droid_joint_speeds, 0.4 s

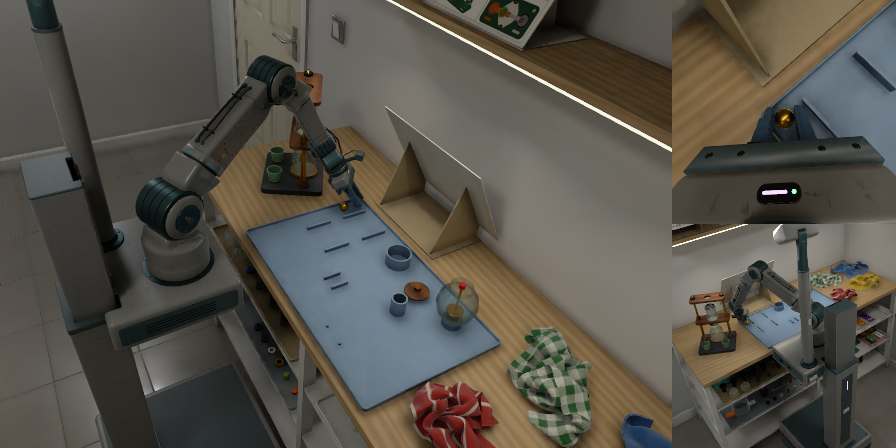R joints -22 54 1 93 -68 33 -61, 667 138 29, 45 -35 -82, -61 -79 0, 28. Torso joints 602. Base. Camera -140 -964 1024, 43 65 -63, 86 -51 7

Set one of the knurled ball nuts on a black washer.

[0.08, -0.13, 0.05, 0.03, 0.07, 0.05, -0.16, 0.79, 0.000, 0.000, 0.000, 0.000]
